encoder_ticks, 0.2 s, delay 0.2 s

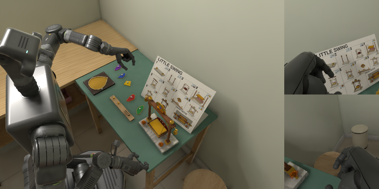R joints -24 32 -25 133 145 66 -52, 339 -224 90, 67 35 -65, 45 -89 -1, 21, tips 17 22 106, 17 73 108, 6 44 74, -10 40 66, -22 39 58. L joints 58 72 -52 135 48 -59 89, 437 199 332, 28 -50 -82, -96 -22 -19, 20, tips 15 -23 125, 15 -71 125, 6 -43 74, -10 -40 66, -22 -39 59. Torso joints 355. Base. Camera 180 -605 1110, 24 59 -77, 92 -38 0
1780,2413,1763,3567,3693,2802,1458,21,17,22,106,17,73,108,6,44,74,-10,40,66,-22,39,58,2712,2870,1453,3586,2596,1373,3056,20,15,-23,125,15,-71,125,6,-43,74,-10,-40,66,-22,-39,59,355,0,0,2048

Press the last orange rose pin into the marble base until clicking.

1693,2531,1869,3572,3756,2730,1538,20,17,23,106,17,72,108,6,44,75,-10,40,66,-21,39,59,2708,2874,1454,3588,2582,1375,3062,19,15,-23,125,15,-71,125,6,-43,74,-10,-40,66,-21,-39,59,355,0,0,2048
